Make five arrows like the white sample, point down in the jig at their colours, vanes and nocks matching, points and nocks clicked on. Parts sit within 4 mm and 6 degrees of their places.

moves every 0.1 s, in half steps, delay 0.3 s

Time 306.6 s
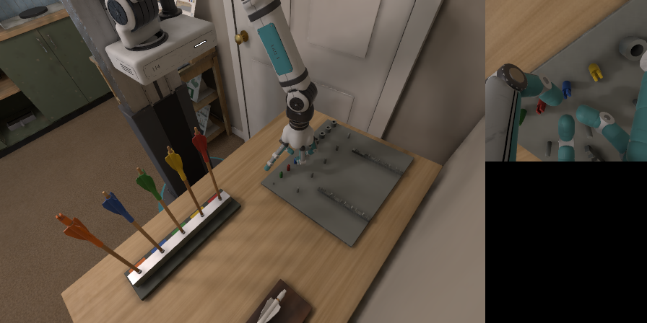C550 R525668391499600500572501430022t500481633i613463629m511515633r489515632l387464629e478519417

R497506500499500499500
R497514503
R499522504
R499524501
R497524500
R497520500
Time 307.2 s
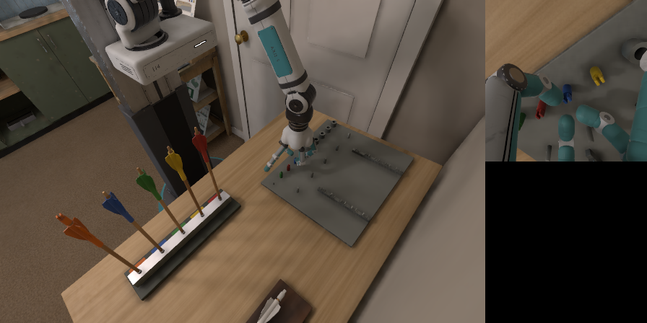C550 R525672391500600500572500430022t500481633i613463629m511515633r489515632l387464629e479521416

R499514501
R497506500t500503500m498497500r501497500
R497502500t500505500m497496500r502496500
Rt500505500m497496500
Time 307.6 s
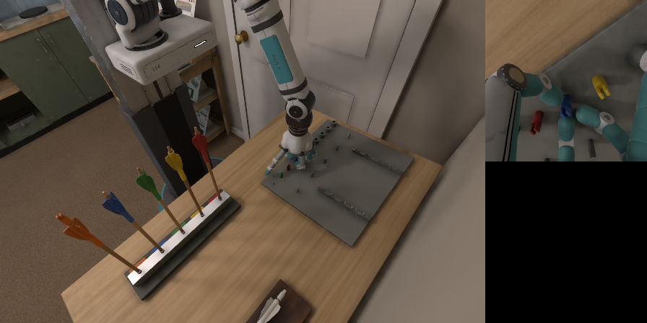C550 R525676391500600500572500430022t500481633i613463629m511515633r489515632l387464629e480525416

Rt500505500m497496500r503496500
Rt500505500m497496500r503496500
R499498499t500505500m497496500r503496500
Rt500501499m499499499r501499499
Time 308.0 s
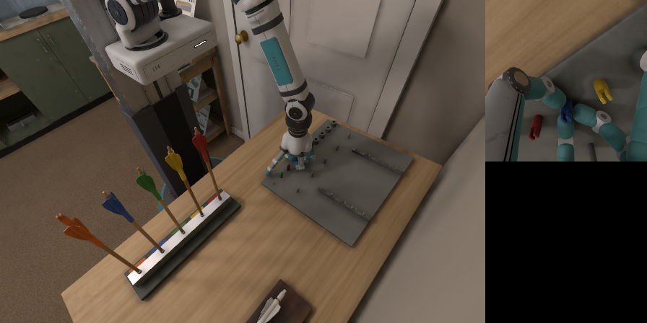C550 R525677391500600500572500430012t500487633i613463629m508511633r491512633l387464629e480526416

R497494500t500503497i498501502m498498497r502498497l503500502
R497488500t500505494i495502504m497496495r503496495l506501505
R494474495t500506494i493503506l506502505
R488458484t500506495i494502505m497495496l506502505
